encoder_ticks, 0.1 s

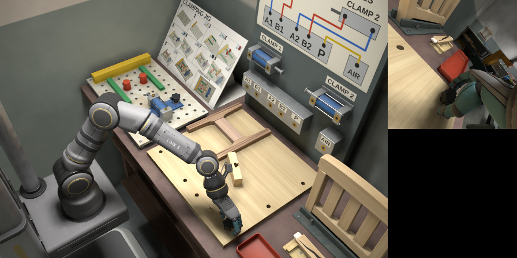R joints 6 27 -42 99 -16 36 60, 386 -372 48, -1 0 -100, 0 -100 0, 48, tips 13 9 105, 18 70 106, 3 70 106. Torso joints 394. Base. Camera -52 -812 1078, 40 58 -71, 82 -57 0
2115,2358,1568,3176,1864,2456,2734,48,13,9,105,18,70,106,3,70,106,394,0,0,2048

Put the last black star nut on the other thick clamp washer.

2115,2358,1568,3176,1864,2457,2734,43,13,14,105,18,66,106,3,65,106,394,0,0,2048
